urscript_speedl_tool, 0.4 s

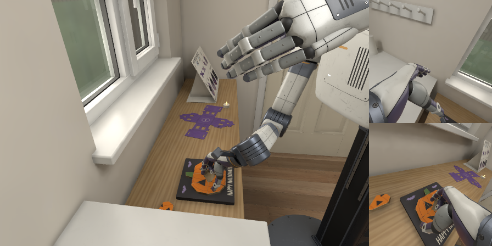R 55 568 574, -33 94 -10, -38 -3 93, 43, tips 15 6 124, 15 86 125, 6 44 74, -10 40 66, -21 39 59. L 102 86 352, -48 65 60, 82 8 57, 96, tips 15 12 123, 21 -106 124, 4 -106 125, -13 -107 122, -28 -104 102. Base. Camera 1355, -2 51 86, 100 5 0

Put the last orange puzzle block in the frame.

speedl(in_tool([0.215, -0.004, 0.068, 0.53, -0.09, -1.09]), a=5) # right
rq_move(140) # right
set_thumb([0.000, 0.000, 0.000]) # right
set_index([0.000, 0.000, 0.000]) # right
set_middle([0.000, 0.000, 0.000]) # right
set_ring([0.000, 0.000, 0.000]) # right
set_little([0.000, 0.000, 0.000]) # right
speedl(in_tool([0.000, 0.000, 0.000, 0.00, 0.00, 0.00]), a=5) # left
rq_move(0) # left
set_thumb([0.000, 0.000, 0.000]) # left
set_index([0.000, 0.000, 0.000]) # left
set_middle([0.000, 0.000, 0.000]) # left
set_ring([0.000, 0.000, 0.000]) # left
set_little([0.000, 0.000, 0.000]) # left
set_base([0.000, 0.000, 0.000])
